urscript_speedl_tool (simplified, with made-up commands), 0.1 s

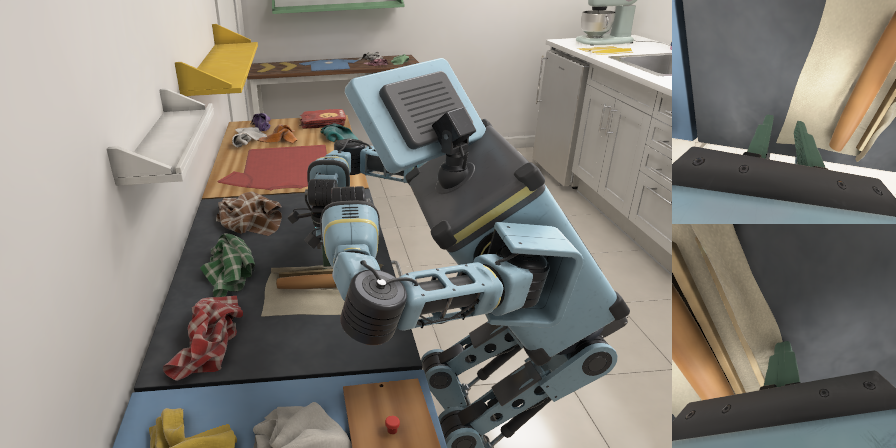R -57 787 1282, 0 100 0, -4 0 100, 0. L 5 706 1044, 0 100 1, -4 -1 100, 30. Base. Camera 1600, -2 46 89, 100 4 0

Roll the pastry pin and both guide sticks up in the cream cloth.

right: speedl(in_tool([-0.001, 0.024, 0.000, 0.00, 0.00, 0.00]), a=5)
right: rq_move(255)
left: speedl(in_tool([0.000, 0.000, 0.000, 0.00, 0.00, 0.00]), a=5)
left: rq_move(185)
set_base([0.000, 0.000, 0.00])
